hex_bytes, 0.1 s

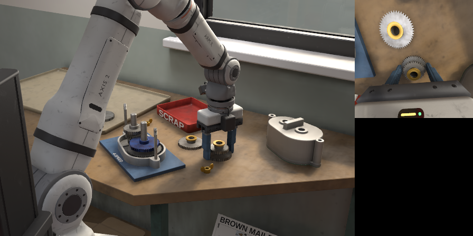R 110 560 1063, 0 100 0, 87 0 50, 64. Camera 573, 0 40 92, 100 0 0

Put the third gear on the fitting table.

8018027FA8008008004FE
